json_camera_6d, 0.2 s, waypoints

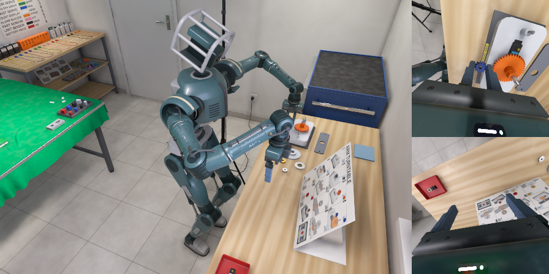R 248 115 1012, 3 79 61, 51 -54 67, 110. L 499 -101 1645, 2 79 62, 88 28 -39, 25. Base. Camera 1037, -3 -79 -61
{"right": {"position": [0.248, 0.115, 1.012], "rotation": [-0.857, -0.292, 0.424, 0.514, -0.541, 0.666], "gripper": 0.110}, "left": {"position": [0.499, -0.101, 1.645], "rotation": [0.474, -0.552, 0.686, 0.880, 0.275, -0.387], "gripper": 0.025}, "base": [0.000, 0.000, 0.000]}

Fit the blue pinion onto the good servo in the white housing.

{"right": {"position": [0.248, 0.115, 1.012], "rotation": [-0.857, -0.293, 0.424, 0.514, -0.541, 0.666], "gripper": 0.110}, "left": {"position": [0.550, -0.108, 1.650], "rotation": [0.474, -0.556, 0.683, 0.880, 0.273, -0.389], "gripper": 0.015}, "base": [0.000, 0.000, 0.000]}
